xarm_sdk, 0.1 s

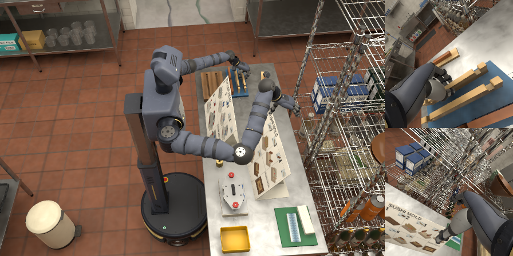R 607 -84 488, 0 0 -100, 100 0 0, 96, tips 15 -12 123, 21 106 124, 4 106 125, -13 107 122, -28 104 102. L 535 597 53, -1 0 -100, -100 -1 1, 7, tips 15 -35 125, 22 -58 124, 3 -58 123, -10 -40 66, -22 -39 60. Base. Camera 196 -1121 1758, -2 61 -79, 100 -4 -5
right.set_servo_cartesian([607.2, -84.4, 487.9, -180.0, 0.0, 90.0])
right.set_gripper_position(850)
right.move_thumb(15.0, -12.0, 123.1)
right.move_index(21.1, 105.6, 124.2)
right.move_middle(4.0, 106.3, 125.3)
right.move_ring(-12.5, 106.7, 121.6)
right.move_little(-28.1, 104.4, 102.2)
left.set_servo_cartesian([535.0, 597.1, 53.4, 179.6, -0.3, -89.2])
left.set_gripper_position(63)
left.move_thumb(15.3, -35.4, 125.2)
left.move_index(22.0, -57.6, 123.9)
left.move_middle(2.8, -57.5, 123.1)
left.move_ring(-10.4, -39.8, 66.0)
left.move_little(-21.5, -39.2, 59.9)
base.move(0.0, 0.0, 0.0)

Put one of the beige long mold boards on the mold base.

left.set_servo_cartesian([535.1, 597.3, 61.1, 179.7, -0.2, -89.1])
left.set_gripper_position(0)
left.move_thumb(16.7, -50.3, 120.7)
left.move_index(20.9, -50.2, 120.9)
left.move_middle(3.6, -50.0, 119.4)
left.move_ring(-10.4, -39.9, 65.4)
left.move_little(-21.1, -38.5, 59.6)
base.move(-0.1, 0.0, 0.0)
